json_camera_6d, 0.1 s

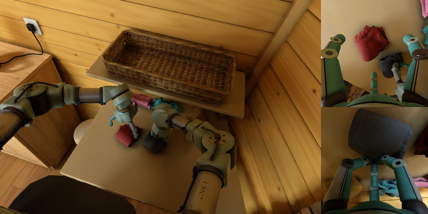R 5 146 953, -3 49 87, -54 -74 40, 9, tips 0 -14 146, 10 6 145, -10 6 145. L -156 77 896, -4 52 86, 43 -76 48, 140, tips 0 78 147, 68 -39 147, -68 -39 147. Base. Camera 874, 7 -61 -79
{"right": {"position": [0.005, 0.146, 0.953], "rotation": [-0.842, 0.459, -0.282, -0.538, -0.744, 0.397], "gripper": 0.009, "thumb": [0.000, -0.014, 0.146], "index": [0.010, 0.006, 0.145], "middle": [-0.010, 0.006, 0.145]}, "left": {"position": [-0.156, 0.077, 0.896], "rotation": [-0.901, -0.389, 0.192, 0.432, -0.763, 0.481], "gripper": 0.140, "thumb": [0.000, 0.078, 0.147], "index": [0.068, -0.039, 0.147], "middle": [-0.068, -0.039, 0.147]}, "base": [0.000, 0.000, 0.000]}

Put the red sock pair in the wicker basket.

{"right": {"position": [0.005, 0.145, 0.951], "rotation": [-0.842, 0.459, -0.282, -0.538, -0.744, 0.397], "gripper": 0.010, "thumb": [0.000, -0.014, 0.146], "index": [0.011, 0.006, 0.146], "middle": [-0.010, 0.006, 0.146]}, "left": {"position": [-0.156, 0.077, 0.896], "rotation": [-0.901, -0.390, 0.191, 0.432, -0.763, 0.481], "gripper": 0.140, "thumb": [0.000, 0.078, 0.147], "index": [0.068, -0.039, 0.147], "middle": [-0.068, -0.039, 0.147]}, "base": [0.000, 0.000, 0.000]}
